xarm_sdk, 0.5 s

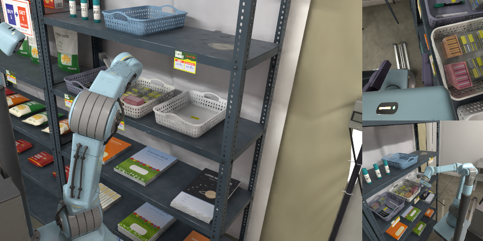R 305 248 114, 1 79 -62, 97 14 19, 72. Base. Camera -257 -761 574, 61 65 -45, 74 -67 5
arm.set_servo_cartesian([304.5, 248.4, 114.4, 162.5, -49.6, 111.9])
arm.set_gripper_position(848)
base.move(0.0, 0.0, 0.0)

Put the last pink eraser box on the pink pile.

finish()
